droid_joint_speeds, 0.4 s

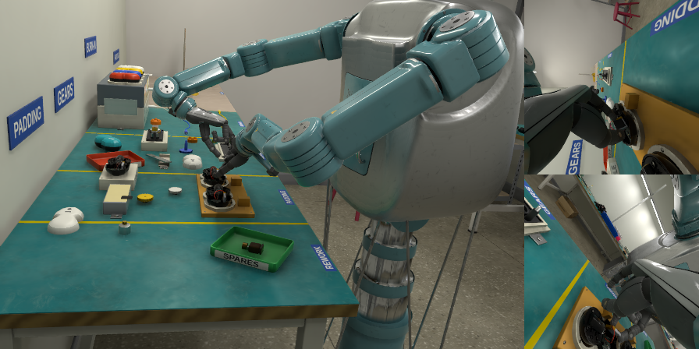R joints 76 42 -92 62 119 -114 -158, 385 -308 80, -27 29 -92, -95 6 30, 8, tips 15 39 123, 21 80 125, 7 45 63. L joints 58 -1 -92 86 21 -33 -13, 389 -225 54, 59 -30 -75, 31 94 -13, 12, tips 15 -28 124, 16 -65 126, 7 -44 66. Torso joints 323. Base. Camera 528 940 431, -20 -93 -31, -98 18 9

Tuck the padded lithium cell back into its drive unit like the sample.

[0.00, 0.00, 0.00, 0.00, 0.00, 0.00, 0.00, 0.92, 0.000, 0.000, 0.000, 0.000, 0.000, 0.000, 0.000, 0.000, 0.000, -0.15, -0.02, 0.03, 0.03, -0.41, -0.09, 0.02, 1.00, 0.000, 0.000, 0.000, 0.000, 0.000, 0.000, 0.000, 0.000, 0.000, 0.000, 0.000, 0.000, 0.000]
